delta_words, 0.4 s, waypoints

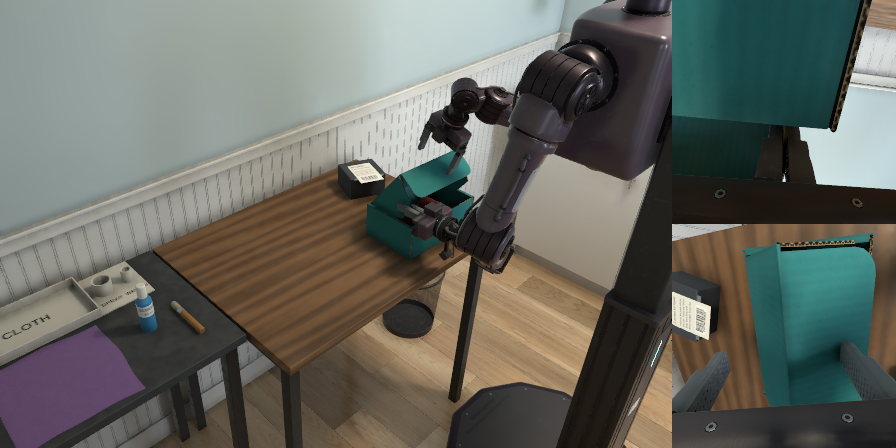R 274 730 1429, -21 95 24, 63 32 -71, 99. L 181 820 1322, -70 -2 71, -71 4 -70, 3. Base. Camera 1720, 0 55 83, 100 0 0

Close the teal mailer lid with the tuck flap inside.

R left 8 down 22 away 9 tipnear 7 tipright 6 close 40 L left 1 tipaway 0 open 2 B500500500
